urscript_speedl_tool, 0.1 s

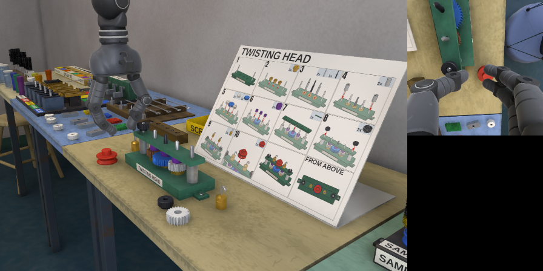R -186 236 806, 2 100 0, -88 1 -48, 27, tips 0 -24 176, 15 25 177, -15 26 178. Base. Camera 334, 0 31 95, 100 0 0

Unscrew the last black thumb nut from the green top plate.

speedl(in_tool([0.081, -0.026, -0.002, 0.00, 0.00, 0.00]), a=5)
rq_move(212)
set_thumb([0.000, 0.000, 0.000])
set_index([0.000, 0.000, 0.000])
set_middle([0.000, 0.000, 0.000])
set_base([-0.002, -0.002, -0.01])
